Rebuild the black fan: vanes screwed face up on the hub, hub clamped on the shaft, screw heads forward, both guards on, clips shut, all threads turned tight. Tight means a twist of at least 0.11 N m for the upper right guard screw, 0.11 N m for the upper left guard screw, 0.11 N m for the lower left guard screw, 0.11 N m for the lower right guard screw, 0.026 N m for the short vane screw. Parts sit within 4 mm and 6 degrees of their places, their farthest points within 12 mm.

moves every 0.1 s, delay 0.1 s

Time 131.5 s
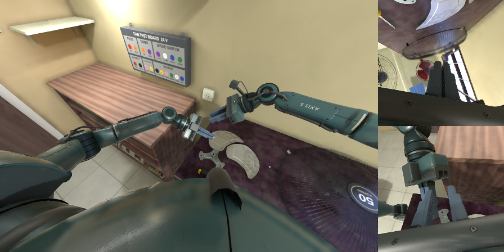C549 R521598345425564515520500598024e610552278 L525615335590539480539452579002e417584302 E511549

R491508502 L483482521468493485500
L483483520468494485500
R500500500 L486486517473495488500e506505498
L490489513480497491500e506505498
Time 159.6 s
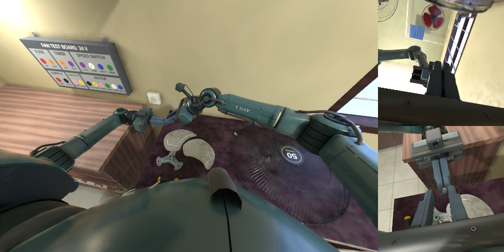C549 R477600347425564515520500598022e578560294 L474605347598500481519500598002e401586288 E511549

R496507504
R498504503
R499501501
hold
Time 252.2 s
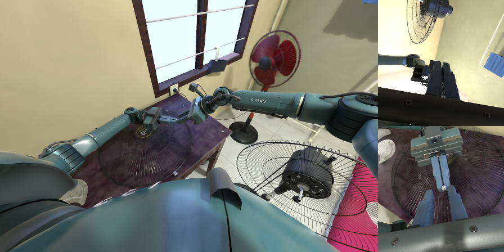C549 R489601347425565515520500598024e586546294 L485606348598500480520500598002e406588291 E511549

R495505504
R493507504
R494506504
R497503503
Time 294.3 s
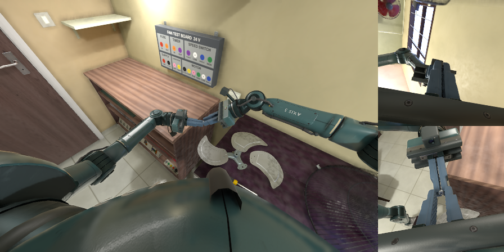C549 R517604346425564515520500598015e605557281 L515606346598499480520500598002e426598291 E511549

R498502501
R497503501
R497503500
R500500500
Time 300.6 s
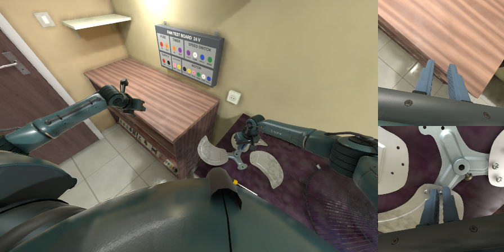C549 R573658344500600500400500492008e596567283 L437611376512579560598500480023e385569284 E511549

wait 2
R500501501
R500503502
R500504501
R500503501500503500500
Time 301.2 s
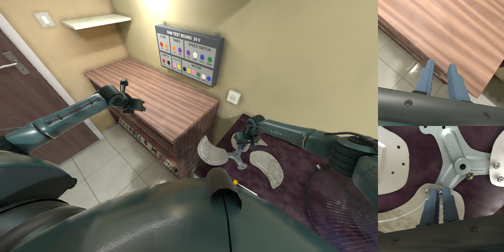C549 R574659345500600500400500492008e596567283 L437611376512579560598500480023e384569284 E511549

R499501500500522500500
R499501500500543500500
R500501500500554500500e500498501
R501501500500556500500
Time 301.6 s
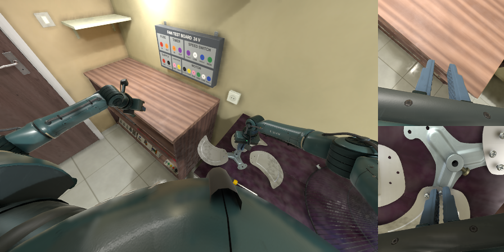C549 R573659345500600500403500522008e595568283 L437611376512579560598500480023e384569284 E511549

R501501500499556500500
R501501500499552500500
R500501500500533500500
R500501499500513500500
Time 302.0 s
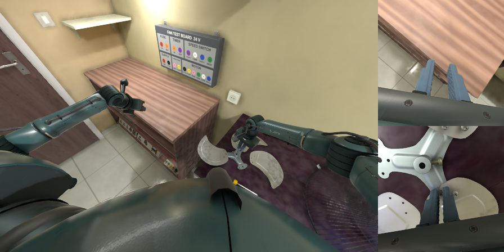C549 R574659345500600500448500585008e595567284 L437611376512579560598500480023e384569284 E511549

hold
hold
R500501500500522500500
R500502500500544500500
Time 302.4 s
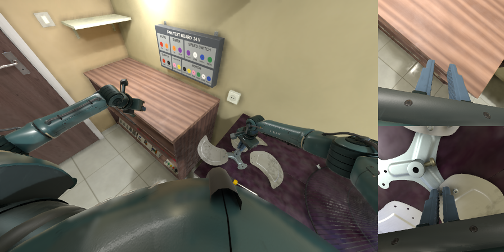C549 R574659345500600500458500591008e595567283 L437611376512579560598500480023e384569284 E511549

R500502500500554500500
R500502500500554500500
R500502500500555500500
R500502500499555501500
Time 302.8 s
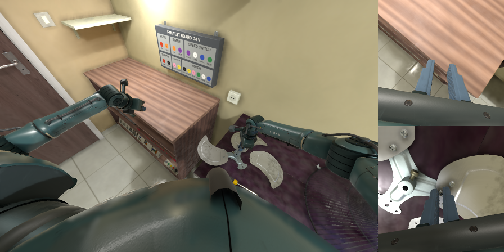C549 R574659345500600501527499596008e595568283 L437611376512579560598500480023e385569284 E511549

R500502500499555501500
R500502500500555500500
R500502500500555500500
R500502500500555500500
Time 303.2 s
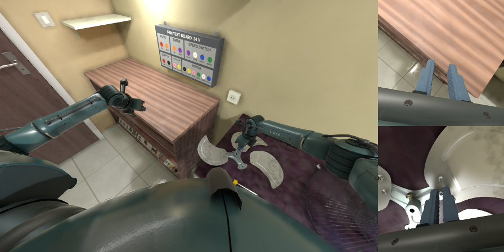C549 R574659345500600500588500548008e595569283 L437611376512579560598500480023e385569284 E511549

R500502500499556500500
R500502500500555500500
R500502500500555500500
R500502500500555501500
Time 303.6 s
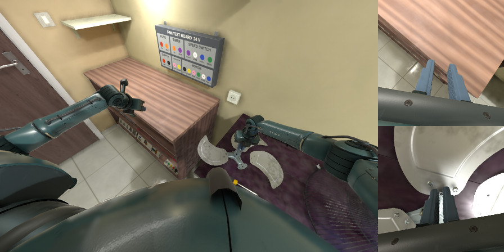C549 R574659345500600500598500480008e595570282 L437611376512579560598500480023e385569284 E511549

R500502500500555501500
R500502500500555500500
R500502500499554500500e498500500
R500502500499554501500
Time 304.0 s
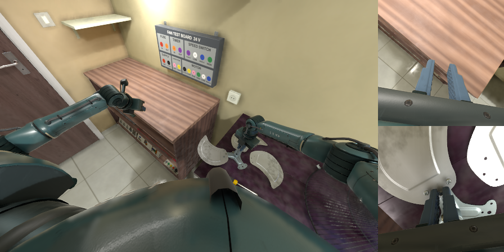C549 R574659345500600501546500411008e595571281 L437611376512579560598500480023e385569284 E511549

R500502500500555501500
R500502500500555500500
R500502500500556500500
R499502500500551500500
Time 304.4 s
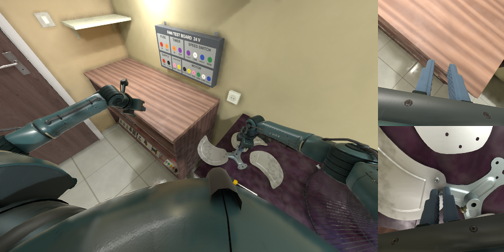C549 R574660345500600500469500405008e595572281 L437611376512579560598500480023e385569284 E511549

R499502500500532500500
R499502500500513500500
hold
hold
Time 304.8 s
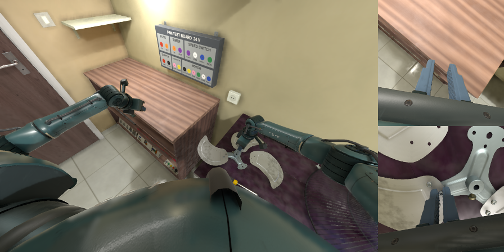C549 R574660345501600500428501431008e595572281 L437611376512579560598500480023e385569284 E511549

R500499500
R500497500
R500496500
hold
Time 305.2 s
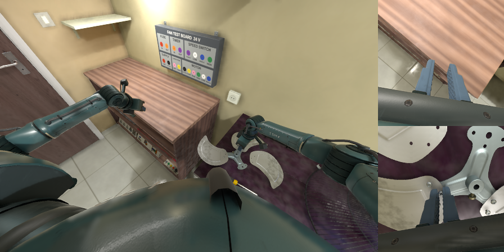C549 R573659345500600500428501431008e595572281 L437611376512579560598500480023e384569284 E511549

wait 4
R500499501
hold
hold
hold
R500501500
R500502500500500500505
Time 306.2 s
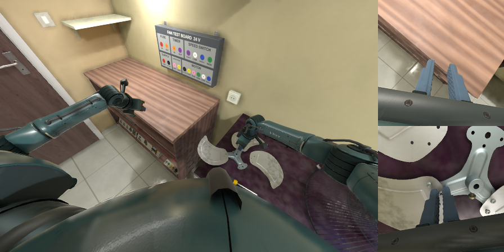C549 R573659345501600501428501431008e596572281 L437611376512579560598500480023e384569284 E511549

hold
hold
hold
hold
